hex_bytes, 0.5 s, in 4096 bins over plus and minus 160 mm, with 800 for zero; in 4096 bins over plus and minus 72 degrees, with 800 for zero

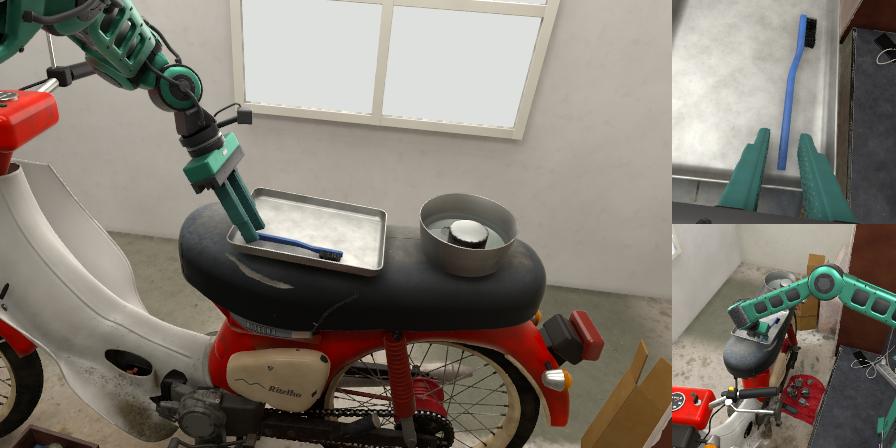R -122 488 753, 43 90 -7, -15 0 -99, 30. Camera 1106, 3 53 85, 100 -6 0

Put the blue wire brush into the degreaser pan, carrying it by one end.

7FB802805800800800FFF
